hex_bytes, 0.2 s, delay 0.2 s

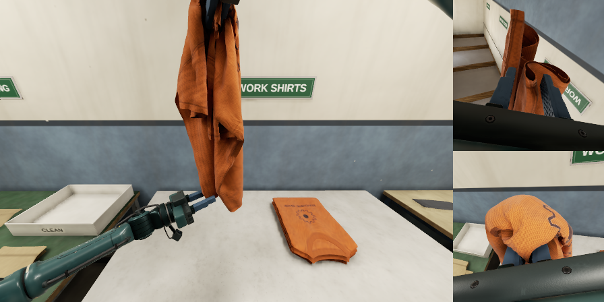R -26 -136 397, -31 42 85, 94 -1 35, 9. L -59 332 418, 88 -13 46, -46 0 89, 36. Base. Head 0 22. Camera 1470, 0 37 93, 100 0 0

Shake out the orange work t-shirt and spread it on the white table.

800800800800800800F29800800800800800800E82800800800800800
